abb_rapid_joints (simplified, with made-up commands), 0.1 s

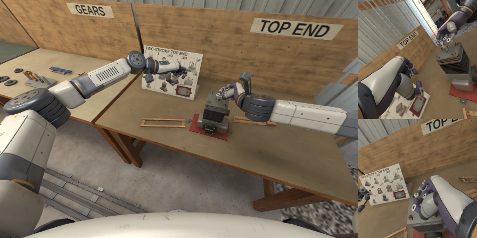R joints 85 62 -100 124 14 -53 150, 597 -182 256, 53 64 -56, 78 -62 4, 1, tips 18 34 106, 19 56 108, 7 45 65, -10 43 57, -21 41 52. L joints 80 30 -80 74 122 -35 -47, 671 -10 267, 19 -47 -87, -31 81 -50, 10, tips 18 -29 106, 18 -65 108, 6 -44 74, -10 -40 66, -21 -39 59. Torso joints 766. Base. Head 0 50. Camera 126 0 633, 64 0 -77, 0 -100 0
T_ROB_R: MoveAbsJ [85.4,62.5,-99.9,123.7,14.0,-52.9,150.0], v10, fine, tool0;
T_ROB_R: g_MoveTo 1.0;
T_ROB_R: Set_thumb [17.7,34.1,106.3];
T_ROB_R: Set_index [18.6,55.6,108.2];
T_ROB_R: Set_middle [6.7,44.6,64.9];
T_ROB_R: Set_ring [-10.1,42.7,57.5];
T_ROB_R: Set_little [-21.5,41.1,52.3];
T_ROB_L: MoveAbsJ [79.5,29.8,-79.8,74.4,122.4,-34.9,-47.4], v10, fine, tool0;
T_ROB_L: g_MoveTo 10.3;
T_ROB_L: Set_thumb [17.5,-28.9,106.3];
T_ROB_L: Set_index [17.7,-64.7,107.8];
T_ROB_L: Set_middle [6.5,-43.8,74.0];
T_ROB_L: Set_ring [-10.2,-40.4,65.9];
T_ROB_L: Set_little [-21.2,-38.8,59.3];
Set_torso [766.4];
Set_base [0.0,0.0,0.0];
Set_head [0.0,50.4];

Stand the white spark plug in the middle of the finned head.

T_ROB_R: MoveAbsJ [85.3,62.4,-99.9,123.6,14.0,-52.9,150.0], v10, fine, tool0;
T_ROB_R: g_MoveTo 3.0;
T_ROB_R: Set_thumb [17.7,31.5,106.4];
T_ROB_R: Set_index [18.1,57.8,108.2];
T_ROB_R: Set_middle [6.7,44.6,65.0];
T_ROB_R: Set_ring [-10.1,42.2,56.9];
T_ROB_R: Set_little [-21.1,41.0,52.6];
T_ROB_L: MoveAbsJ [79.4,29.7,-79.8,74.3,122.5,-34.9,-47.5], v10, fine, tool0;
T_ROB_L: g_MoveTo 10.5;
T_ROB_L: Set_thumb [17.9,-28.5,106.0];
T_ROB_L: Set_middle [5.7,-43.8,73.7];
T_ROB_L: Set_ring [-10.3,-40.4,65.9];
T_ROB_L: Set_little [-20.7,-38.8,59.1];
Set_head [-0.1,50.4];
